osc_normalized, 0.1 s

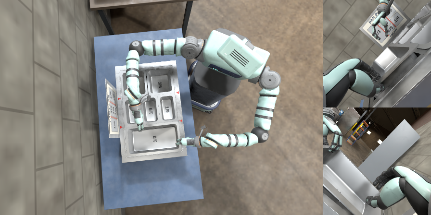R 618 -311 232, 35 27 -90, 79 43 44, 28, tips 13 19 104, 17 60 105, 3 60 105. L 614 -80 172, 21 -36 -91, -46 78 -42, 3, tips 11 -32 103, 16 -48 106, 0 -47 107. Base. Camera 623 -186 1349, -13 -6 -99, -40 92 0

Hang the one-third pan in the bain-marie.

[0.000, 0.000, 0.000, 0.000, 0.000, 0.000, 0.31, 0.000, 0.000, 0.000, 0.000, 0.000, 0.000, 0.000, 0.000, 0.000, 0.000, 0.003, 0.002, 0.000, 0.000, 0.000, 0.88, -0.001, 0.011, 0.001, 0.000, 0.000, 0.000, 0.000, 0.000, 0.000, 0.000, 0.000, 0.000]
